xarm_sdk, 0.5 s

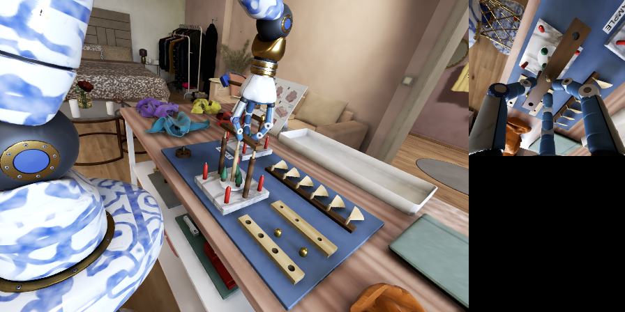R 469 67 205, -4 2 -100, 100 4 -4, 24, tips 0 -27 147, 17 9 145, -12 9 146. Base. Camera 129 -324 408, 54 70 -47, 82 -55 14
arm.set_servo_cartesian([469.1, 66.9, 204.7, -177.6, -1.0, 92.2])
arm.set_gripper_position(146)
arm.move_thumb(0.0, -27.0, 147.0)
arm.move_index(16.6, 9.1, 144.8)
arm.move_middle(-12.0, 8.7, 145.9)
base.move(0.0, 0.0, 0.0)

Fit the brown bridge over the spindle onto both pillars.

arm.set_servo_cartesian([469.4, 66.8, 187.5, -177.6, -1.0, 92.2])
arm.set_gripper_position(55)
arm.move_thumb(0.0, -19.4, 144.1)
arm.move_index(17.1, 5.6, 144.1)
arm.move_middle(-10.8, 2.2, 144.1)
